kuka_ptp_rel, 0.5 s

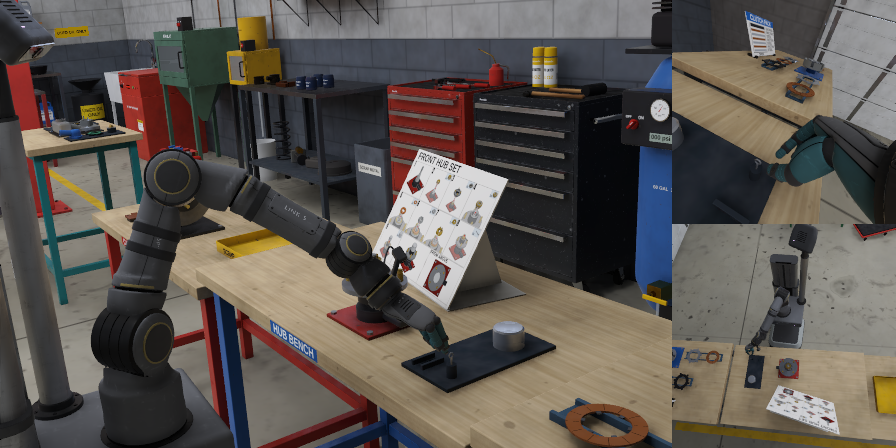R joints -33 21 -52 113 -35 21 113, 521 -180 75, 47 4 -88, 8 -100 0, 4, tips 13 27 105, 13 51 106, 5 36 63. Torso joints 449. Base. Camera -144 -1150 639, 43 86 -28, 88 -47 -7

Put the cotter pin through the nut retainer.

PTP_REL {A1 3.78, A2 6.04, A3 3.77, A4 -3.88, A5 3.44, A6 -1.52, A7 -0.14}
GRIP(4.5)
